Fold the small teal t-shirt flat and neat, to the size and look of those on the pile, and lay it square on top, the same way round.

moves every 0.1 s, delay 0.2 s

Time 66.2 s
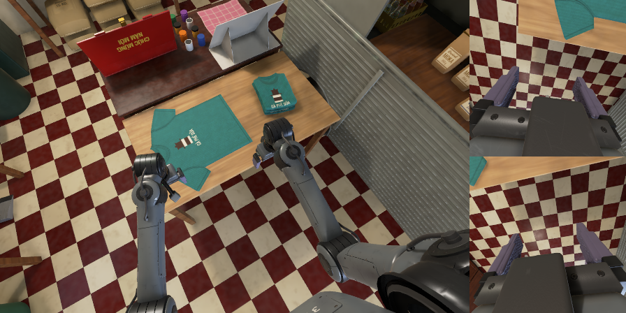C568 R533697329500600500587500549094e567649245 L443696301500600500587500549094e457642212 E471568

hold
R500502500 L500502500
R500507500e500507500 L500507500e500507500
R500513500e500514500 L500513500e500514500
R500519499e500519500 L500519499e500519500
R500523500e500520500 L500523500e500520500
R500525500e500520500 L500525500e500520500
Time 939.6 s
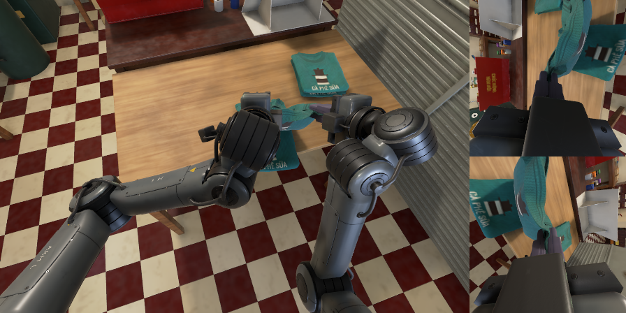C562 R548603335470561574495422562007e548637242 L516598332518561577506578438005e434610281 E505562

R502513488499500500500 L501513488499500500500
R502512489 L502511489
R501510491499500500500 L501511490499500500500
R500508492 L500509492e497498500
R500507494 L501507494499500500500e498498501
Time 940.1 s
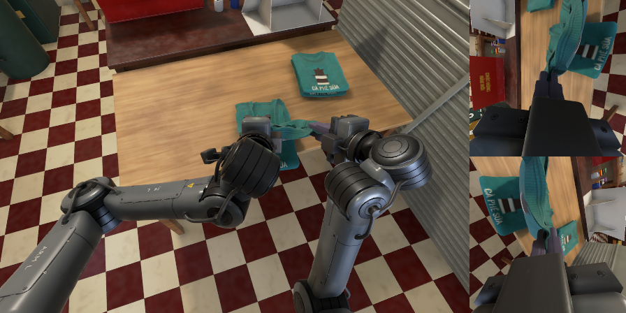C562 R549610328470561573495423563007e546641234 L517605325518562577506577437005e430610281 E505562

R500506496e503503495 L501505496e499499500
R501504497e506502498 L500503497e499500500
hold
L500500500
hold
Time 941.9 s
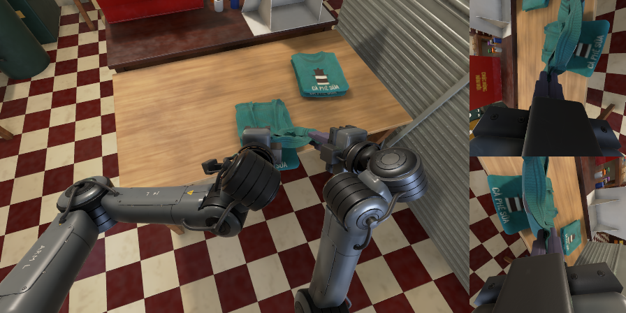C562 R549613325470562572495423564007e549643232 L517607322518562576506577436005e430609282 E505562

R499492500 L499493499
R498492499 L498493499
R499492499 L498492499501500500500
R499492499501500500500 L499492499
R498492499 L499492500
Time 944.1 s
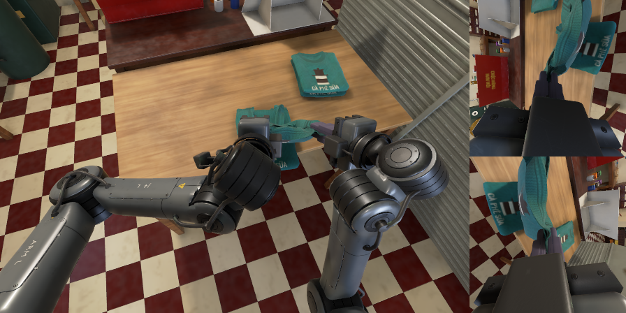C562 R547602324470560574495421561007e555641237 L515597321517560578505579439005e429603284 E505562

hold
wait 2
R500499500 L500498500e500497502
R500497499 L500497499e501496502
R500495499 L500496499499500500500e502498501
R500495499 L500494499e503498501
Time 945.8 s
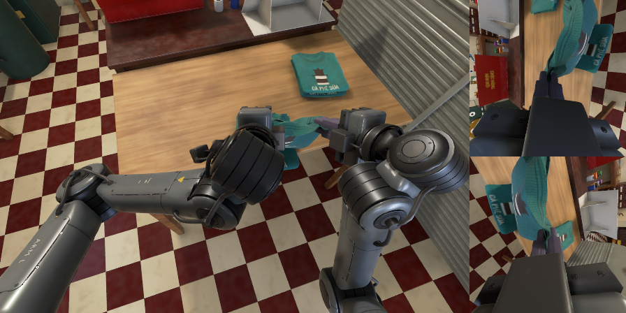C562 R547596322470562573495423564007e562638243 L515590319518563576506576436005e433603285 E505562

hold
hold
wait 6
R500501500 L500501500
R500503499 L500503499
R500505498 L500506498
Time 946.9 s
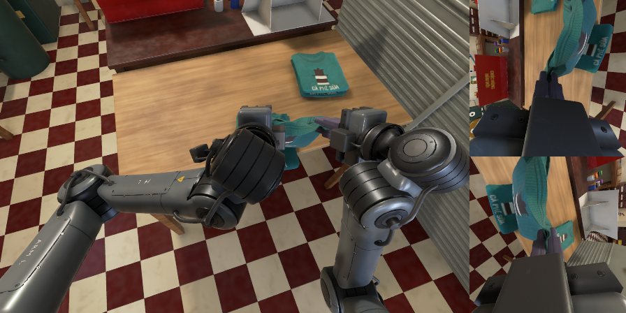C562 R547596322470562573495423564007e562638243 L515590319518562576506577436005e433603285 E505562

R500507498 L500507498e498509496
R500509498499500500500 L500508498499500500500e500512494
R500510497 L501509497e500510494
R501511497499500500500 L501510498
R500512497 L500512498499500500500
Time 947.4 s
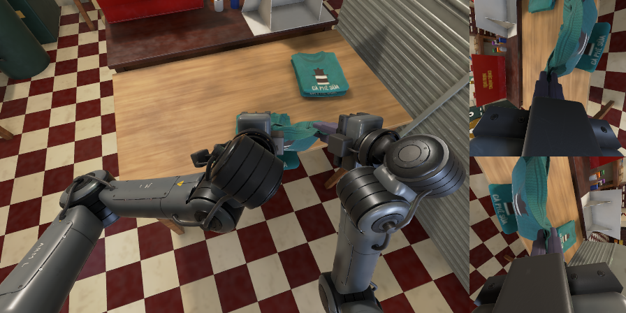C562 R547600321470563572495424564007e561640239 L515594318518563575505576435005e432607283 E505562

R500511498499500500500 L500512498
R500511498 L500511498499500500500
R501511499499500500500 L500511498
R500511499 L500511499499500500500
R500510499499500500500 L499510500
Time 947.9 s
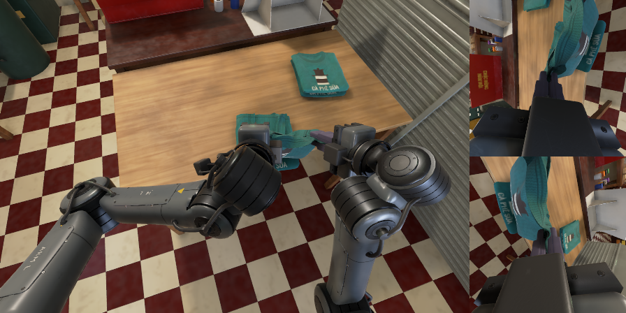C562 R547606320470564571495425566007e558643234 L515601317518564575506575434005e430610281 E505562

R500510499 L500510500499500500500
R500510500499500500500 L500509500
R500509500 L500509500
R500509501499500500500 L500509500499500500500
R500509501 L500509501
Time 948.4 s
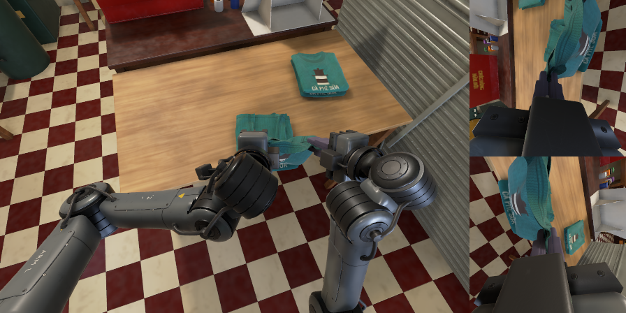C562 R547612320470565570495426567007e555644230 L515606317518565574506574433005e429613279 E505562

R500508501 L500508502499500499500
R500508501499500500500e500501498 L499508502
R499508502e501501499 L499508502499500500500
R500507503499500499500e498501498 L500507503
R499506502e496500498 L500507503
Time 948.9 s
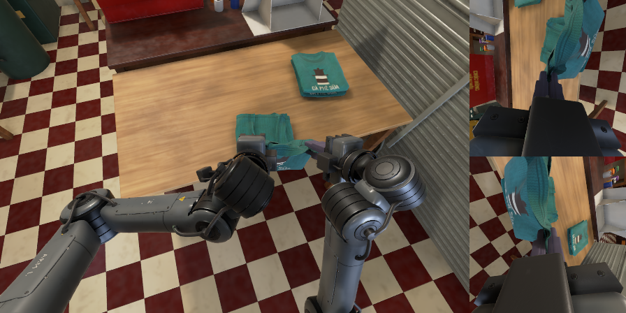C562 R547616320470566569495427568007e553645228 L514611318518567572506573432005e428616276 E505562

R499506502499500500500e496500498 L499506503499500500500
R500505502e496500499 L499505502
R500504502e498500500 L500503502
Re499500500 L500503502
R500501501
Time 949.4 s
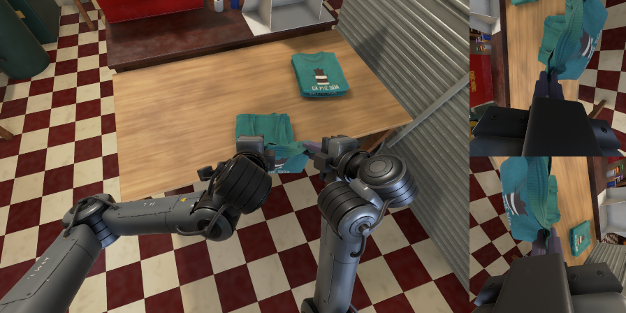C562 R547619322470567568495428569007e551645227 L514614320518567572506572431005e428618275 E505562

hold
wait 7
R500501500
hold
R500500500
hold
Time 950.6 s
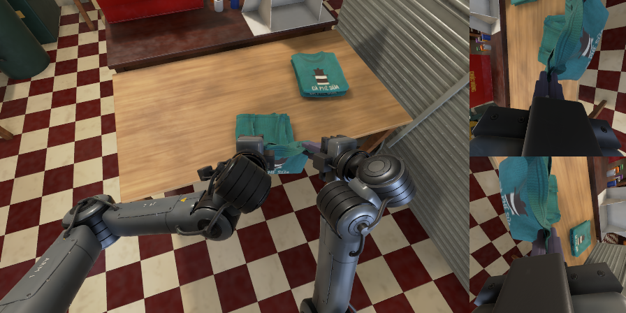C562 R547620322470567568494428569007e550645227 L514614320518567572506572431005e428618275 E505562

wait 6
R500500501 L500500502
R500500502499500500500 L500500503499500500500
R500500503 L500500503
R500500504 L500500504
R499500505 L499501506
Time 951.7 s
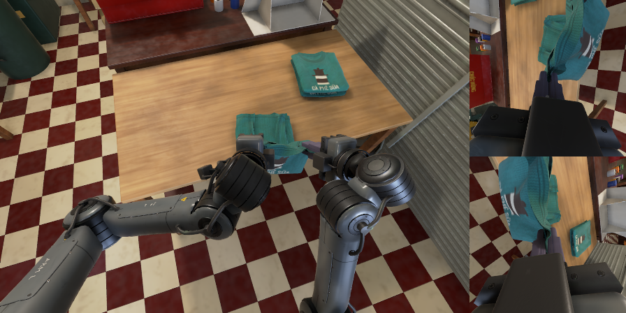C562 R547620322470567568494428569007e551644228 L514614321518568571506571430005e429619274 E505562

R499500506499500500500 L499501507499500500500
R499501507 L499500507
R500501508499500500500 L499501509
R499501509499500500500 L499501510499500500500
R499501510499500500500 L499501510e507504497
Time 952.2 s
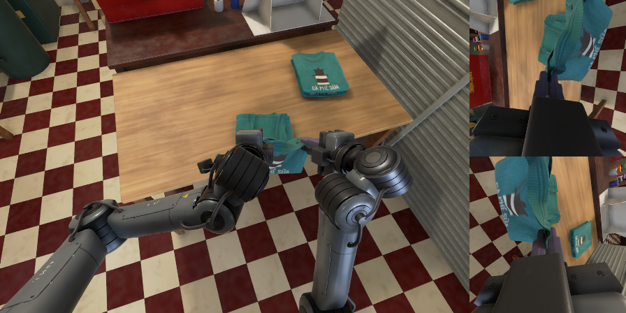C562 R546620326470568567494429570007e549643231 L514615324518569570506571430005e430622272 E505562

R499500511499500500500 L499501512499500499500e508504497
R499501511498500500500 L499501513499500499500e509506495
R499502511 L499502512499500500500
R499502511499500500500 L499503512499500500500
R499502511498500500500 L498503513499500500500
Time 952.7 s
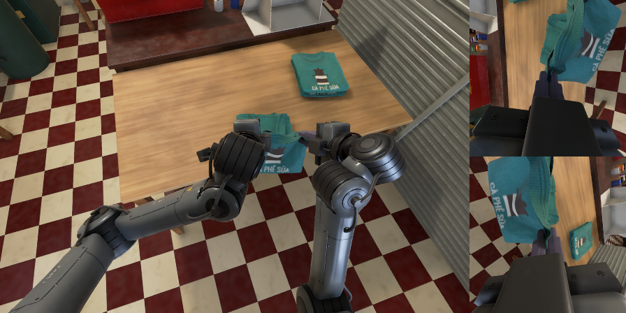C562 R546621332470570565494431572007e548641236 L513615331519570569506569428005e435625269 E505562

R499502512 L499502513498500500500
R499502512499501499500 L499502513
R499502511499501500500 L499503512499500500500
R499503511498500500500 L499504512498500500500
R499504512497500500500 L499505513498500500500
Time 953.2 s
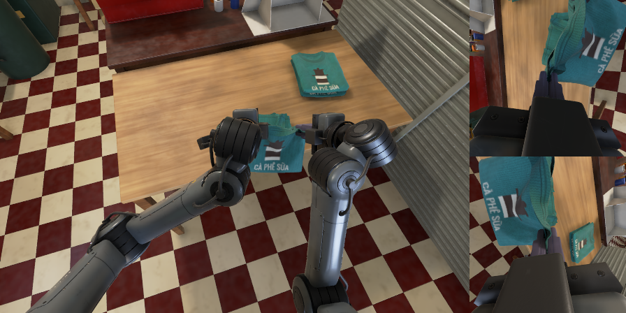C562 R545622338471572563494433574007e546638241 L512617338519572567506567426005e441628266 E505562

R500505512 L499505514498500500500
R499506512498500500500 L499506514498500500500
R498506512497500499500 L499507513498500500500
R499506512497500499500 L498508513497499499500
R500507512498500500500 L499508513
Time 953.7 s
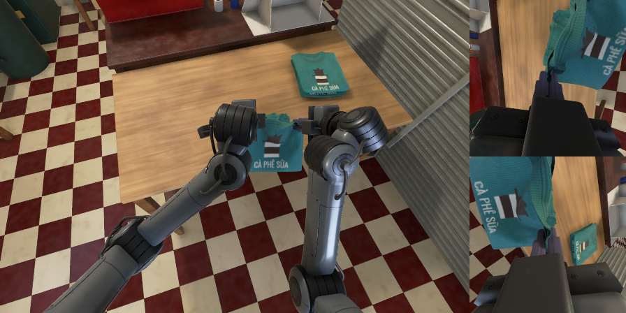C562 R544625345471575560494436577007e545634246 L512620345519575564506564423005e449629264 E505562

R500507512498500500500 L499509513498500500500
R499508511498500500500 L498510512497500500500
R499508511498500500500 L499509512498500500500
R499508510497500500500 L499509512498500500500
R500508510 L499509512498500500500
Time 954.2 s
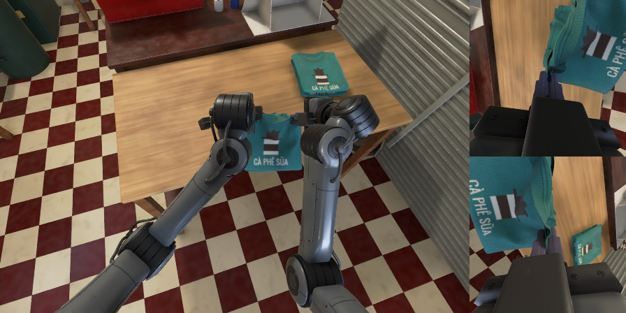C562 R544629351471577557494440579007e541631250 L511625353519578560507560420005e456629262 E505562

R500508510498500499500 L500509511498500500500
R499509509497500499500 L499509510497500500500
R500508510497500500500 L499509510497500499500
R499508509497500500500 L499510510498500499500
R499509508497500500500 L499511509498500500500
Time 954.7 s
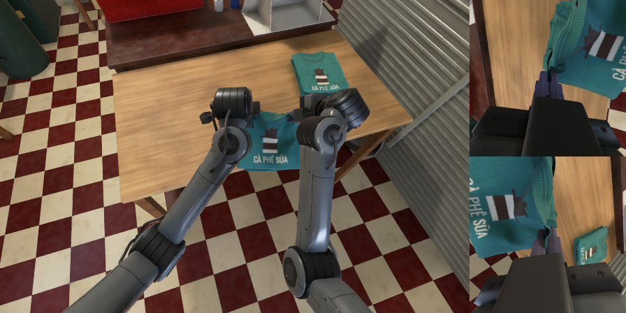C562 R544634357471580552493444582007e540627254 L511630359519581556507555417005e461628261 E505562

R500510508497500500500 L499511509497500500500
R500510509498500499500 L499511509497500500500
R500509509498501499500 L499511509497500500500
R499510507497501500500 L499510508498500500500
R499509506497500500500 L500510507498500500500
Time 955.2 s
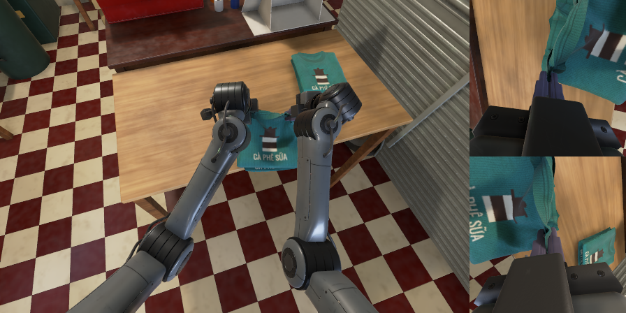C562 R544639362472583548493448585007e540624257 L510637364520584551507551414005e466625262 E505562

R499508505 L499510506498499500500
R499508505498500500500e498493506 L499509506498500500500
R499508504e499492506 L499508505498500500500
R500506504499500500500 L500507504
R501506503498500500500 L500506503499500499500
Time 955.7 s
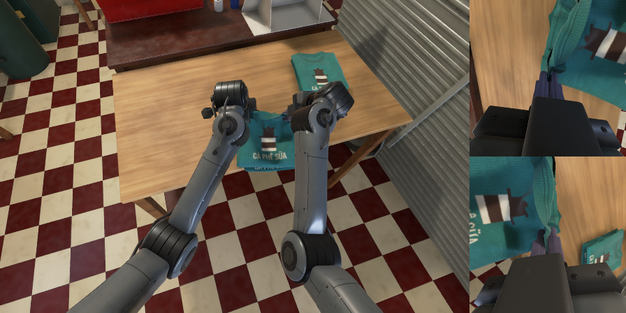C562 R543644365472585544493452588007e539620260 L510642368520586548507547412005e468623263 E505562

R500504502 L500505502
R500503502 L500503502499500500500
R500502502 L499503502
R500501501
R500500500499500500500
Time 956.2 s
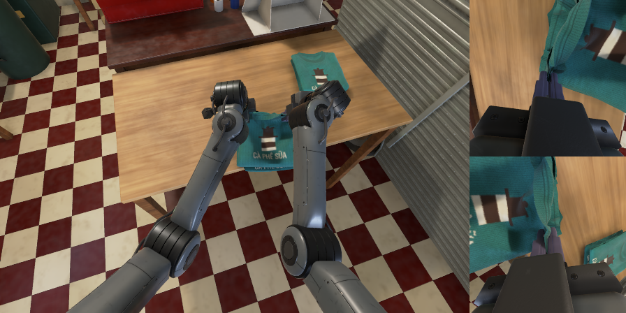C562 R543647367472586543493454588007e539619261 L510645369520586546508546411005e469622264 E505562

hold
hold
hold
hold
hold
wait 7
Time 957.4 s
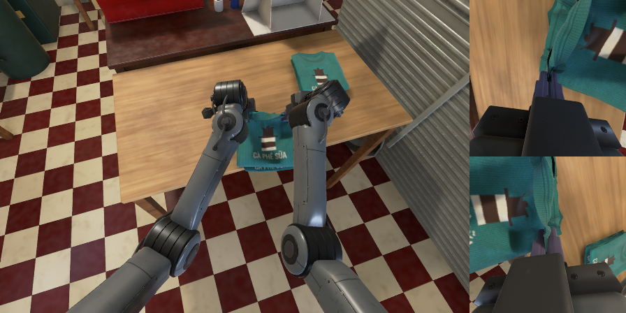C562 R543647367472586542493454589007e539619261 L510645369520586546508545411005e469622264 E505562

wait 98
R500501501 L500501501
R500503502 L500503502499500500500
R500504503499500500500 L500504503
R500505504 L500505504499500500500
R500505505498500499500 L500506506498500500500
R500505506e504497504 L500507506498500500500
R500505506498500500500e504497503 L500507506498500500500e506492504
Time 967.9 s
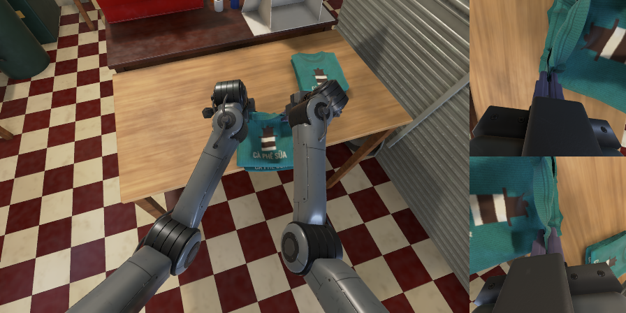C562 R543649368472587541493456589007e539617263 L510648371520587544508544410005e470620265 E505562

R500507505 L500507505
R500507505498500500500 L500506506499500500500
R500506505 L499507506498500500500
R500506506499500500500 L500507506
R500506506498500500500 L500507505499500499500
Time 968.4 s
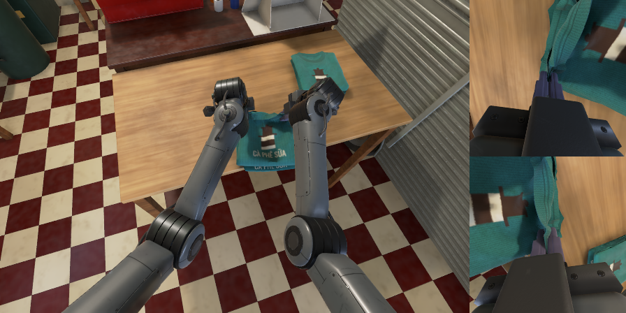C562 R543652371473589538493459591007e541614265 L510652374520589541508541409005e472616268 E505562

R500505505 L500507504498500499500
R500505505499500500500 L500505505498500500500
R500504504499500500500 L500504504
R500503502 L500503503
L500502501
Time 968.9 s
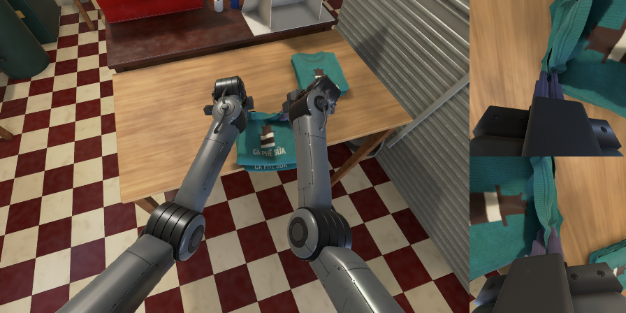C562 R543655374472589535493461592007e542610268 L510655377521590539508538408006e472612271 E505562

R500500500
hold
hold
hold
hold
hold
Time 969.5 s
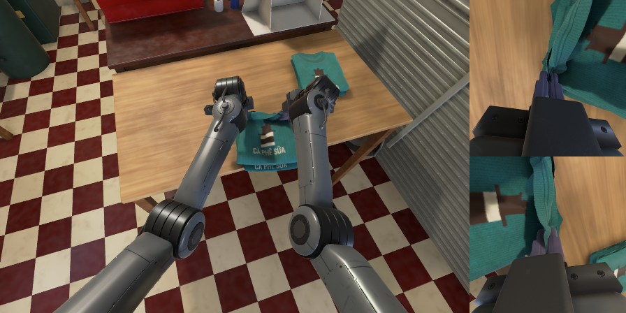C562 R543656375473590535493462592007e542610269 L510656377521590539508538408006e472612271 E505562

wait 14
R500501500499500500500 L500500500499500500500
R500501500498500500500 L500500500498500500500
R501500501497500499500 L500501500497500500500
R501501501496500499500 L500502500496500500500
R501502500495500500500 L499501501495500499500
R500501500495500500500 L499501500495500499500
R500501500495500499500 L499501500495500500500
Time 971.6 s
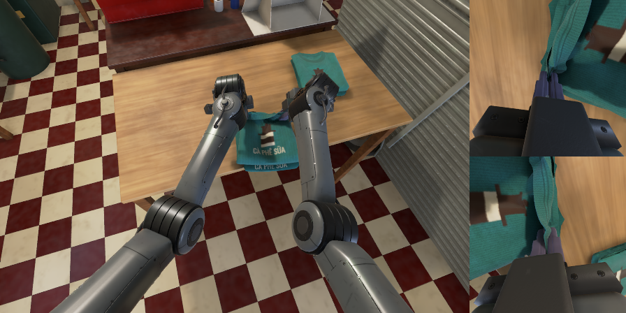C562 R543657375473592530492467594007e545606271 L510656377521592534508533406005e472608274 E505562

R500502500495500499500 L500502500495500500500
R501502500495500500500 L500502501495500500500
R501501500495500500500 L500502500495500500500
R500501500495500500500 L499501500495500499500
R500502500495500500500 L499502500495500499500
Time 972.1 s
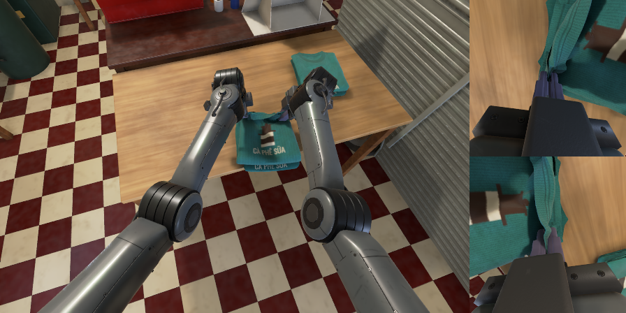C562 R543657375474594521492476597007e548599276 L509657378522594525508523403005e471600279 E505562

R501501500496500499500 L499502500496500500500
R501500500496500499500 L500501500496500500500
R500501499497500500500 L500501499496500500500
R500501500498500500500
R499501499 L499500499
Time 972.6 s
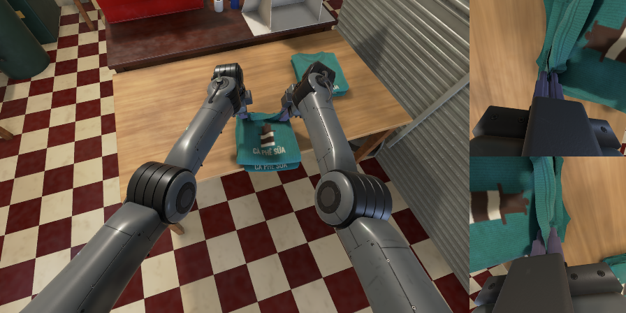C562 R543658375475596513492484598007e553589280 L509658378523596517508515401005e468587285 E505562

hold
hold
R500500500
hold
hold
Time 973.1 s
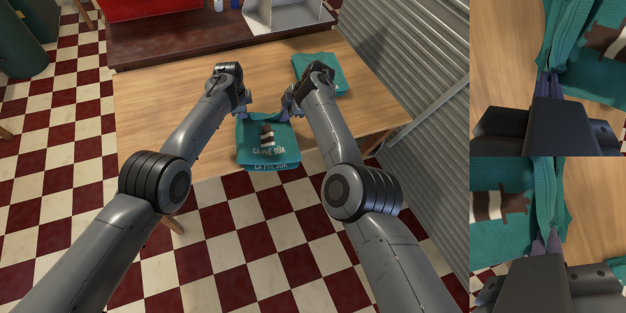C562 R543658375475596512492485599007e554588280 L509658378523596516508514401005e468587285 E505562

hold
hold
hold
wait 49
L500501499500500500511
hold
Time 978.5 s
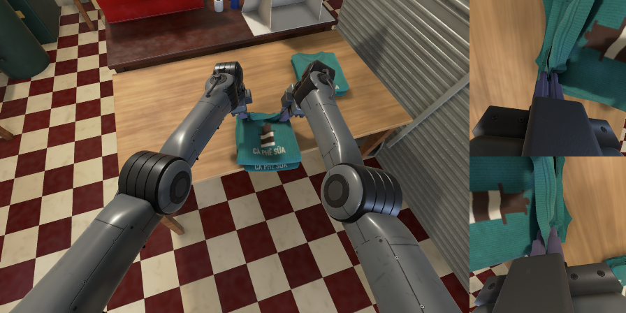C562 R543658375475596512492485599007e554588280 L509658378523596516508514401005e468587285 E505562

hold
L500500500
hold
hold
L500500500
